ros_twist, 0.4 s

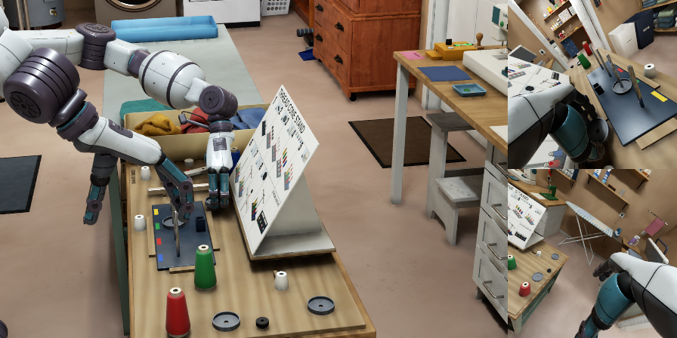R 538 -624 404, 0 0 -100, 100 0 0, 119, tips 21 -14 152, 30 130 154, 6 130 155. L 736 114 51, 1 -1 -100, 2 100 -1, 48, tips 21 -17 153, 34 -89 154, 9 -83 155. Base. Camera 563 -1747 971, 13 90 -41, 99 -15 -2

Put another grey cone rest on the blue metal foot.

right_twist: {linear: {x: 0.000, y: 0.000, z: 0.000}, angular: {x: 0.00, y: 0.00, z: 0.00}}
right_gripper: {position: 0.119}
right_thumb: {thumb_x: 0.000, thumb_y: 0.000, thumb_z: 0.000}
right_index: {index_x: 0.000, index_y: 0.000, index_z: 0.000}
right_middle: {middle_x: 0.000, middle_y: 0.000, middle_z: 0.000}
left_twist: {linear: {x: -0.048, y: 0.002, z: 0.111}, angular: {x: -0.01, y: 0.01, z: 0.56}}
left_gripper: {position: 0.033}
left_thumb: {thumb_x: 0.000, thumb_y: 0.000, thumb_z: 0.000}
left_index: {index_x: 0.000, index_y: 0.000, index_z: 0.000}
left_middle: {middle_x: 0.000, middle_y: 0.000, middle_z: 0.000}
cmd_vel: {linear: {x: 0.000, y: 0.000}, angular: {z: 0.000}}
